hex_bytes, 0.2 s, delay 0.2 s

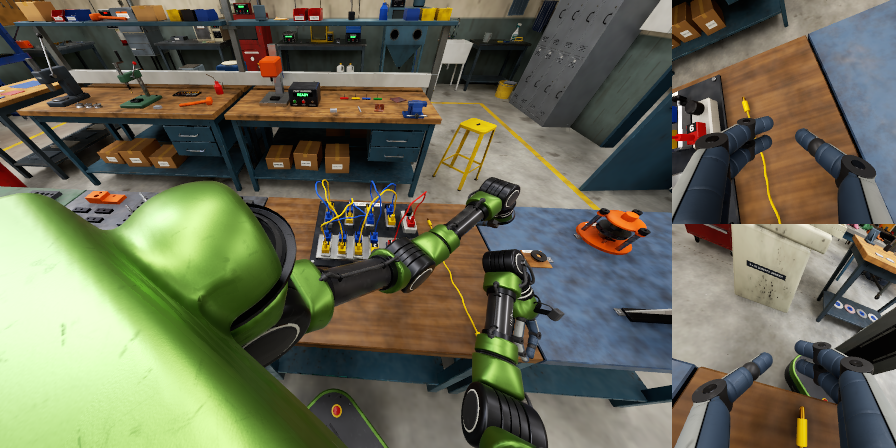R 485 652 164, -6 59 -80, -92 -34 -18, 24, tips 0 -21 146, 12 20 147, -12 20 146. L 511 591 586, 2 83 56, 88 25 -40, 24, tips 0 21 146, 12 -20 147, -12 -20 147. Base. Head 49 46. Camera 736, 0 72 69, 100 1 0

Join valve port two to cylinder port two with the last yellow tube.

8047FC805803806807CE88008008008008008008008008007FC8047FB800800800CF78008008008008008008008008007D582D83B800800
